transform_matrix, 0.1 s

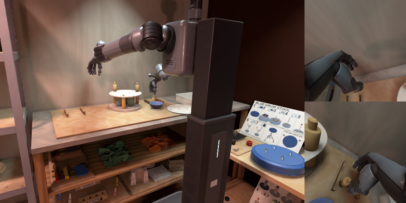R 634 -129 919, 1 0 -100, 99 -17 1, 54, tips 16 11 123, 27 82 125, 6 82 125, -16 82 121. L 768 298 1075, 1 1 -100, -94 -34 -1, 49, tips 17 -14 123, 27 -80 124, 6 -79 124, -16 -80 121. Base. Camera -696 681 1240, 83 -50 -25, -51 -86 2
right matrix: 0.171 0.985 0.005 0.634 0.985 -0.171 -0.004 -0.129 -0.003 0.006 -1.000 0.919; gripper: 0.054; thumb: 0.016 0.011 0.123; index: 0.027 0.082 0.125; middle: 0.006 0.082 0.125; ring: -0.016 0.082 0.121
left matrix: 0.338 -0.941 0.007 0.768 -0.941 -0.338 0.008 0.298 -0.005 -0.009 -1.000 1.075; gripper: 0.049; thumb: 0.017 -0.014 0.123; index: 0.027 -0.080 0.124; middle: 0.006 -0.079 0.124; ring: -0.016 -0.080 0.121
base: 0.000 0.000 0.000

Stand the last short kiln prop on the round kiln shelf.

right matrix: 0.171 0.985 0.009 0.634 0.985 -0.171 -0.005 -0.130 -0.004 0.010 -1.000 0.911; gripper: 0.055; thumb: 0.017 0.011 0.123; index: 0.026 0.083 0.125; middle: 0.006 0.083 0.125
left matrix: 0.338 -0.941 0.006 0.768 -0.941 -0.338 0.007 0.299 -0.004 -0.008 -1.000 1.075; index: 0.026 -0.080 0.124; middle: 0.006 -0.080 0.124
